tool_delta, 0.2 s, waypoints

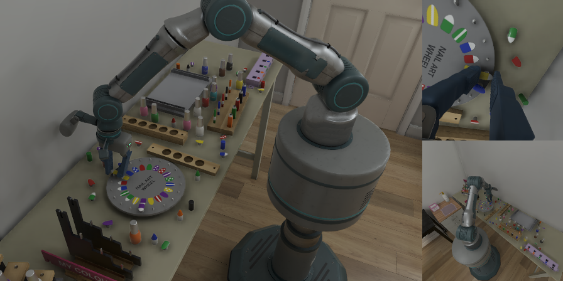R -261 823 823, -9 100 3, -95 -9 30, 25. Base. Camera 1672, 3 64 76, 100 -5 0

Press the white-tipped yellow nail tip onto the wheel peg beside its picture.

R500499504501500500475 B500500500
